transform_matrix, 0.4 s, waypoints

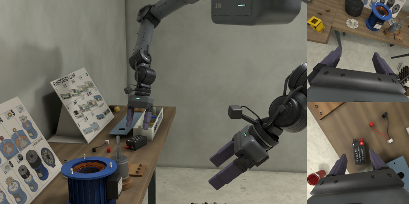R 344 -262 911, 28 19 -94, 57 -82 0, 68. L 466 464 1012, 54 -48 -69, -58 -81 11, 94. Base. Camera 974 1170 1383, -43 -87 -23, -90 45 -2
right matrix: 0.773 0.567 0.283 0.344 0.535 -0.823 0.190 -0.262 0.341 0.004 -0.940 0.911; gripper: 0.068
left matrix: 0.608 -0.581 0.541 0.466 -0.344 -0.807 -0.480 0.464 0.716 0.105 -0.690 1.012; gripper: 0.094
base: 0.000 0.000 0.000

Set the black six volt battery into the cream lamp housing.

right matrix: 0.789 0.542 0.288 0.348 0.510 -0.840 0.183 -0.263 0.342 0.002 -0.940 0.861
